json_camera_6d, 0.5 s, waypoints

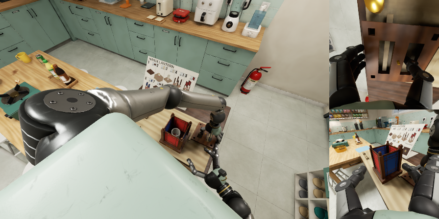R 164 226 621, -49 -64 60, 87 -41 28, 85, tips 0 -52 145, 23 100 131, 0 50 147, -23 100 131. L 306 180 866, 11 62 78, -86 -34 39, 92, tips 0 56 145, 23 -53 147, 0 -53 147, -23 -53 147. Base. Head 42 55. Camera 853, 0 -57 -82
{"right": {"position": [0.164, 0.226, 0.621], "rotation": [-0.062, -0.656, -0.752, 0.869, -0.406, 0.282], "gripper": 0.085, "thumb": [0.000, -0.052, 0.145], "index": [0.023, 0.100, 0.131], "middle": [0.000, 0.050, 0.147], "ring": [-0.023, 0.100, 0.131]}, "left": {"position": [0.306, 0.180, 0.866], "rotation": [-0.502, 0.708, -0.496, -0.858, -0.338, 0.386], "gripper": 0.092, "thumb": [0.000, 0.056, 0.145], "index": [0.023, -0.053, 0.147], "middle": [0.000, -0.053, 0.147], "ring": [-0.023, -0.053, 0.147]}, "base": [0.000, 0.000, 0.000], "head": [0.732, 0.969]}

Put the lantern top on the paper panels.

{"right": {"position": [0.164, 0.225, 0.621], "rotation": [-0.062, -0.656, -0.752, 0.869, -0.406, 0.282], "gripper": 0.085, "thumb": [0.000, -0.053, 0.145], "index": [0.023, 0.103, 0.129], "middle": [0.000, 0.050, 0.147], "ring": [-0.023, 0.103, 0.129]}, "left": {"position": [0.306, 0.181, 0.866], "rotation": [-0.502, 0.708, -0.496, -0.858, -0.335, 0.390], "gripper": 0.068, "thumb": [0.000, 0.032, 0.144], "index": [0.023, -0.037, 0.146], "middle": [0.000, -0.038, 0.146], "ring": [-0.023, -0.037, 0.146]}, "base": [0.000, 0.000, 0.000], "head": [0.730, 0.969]}
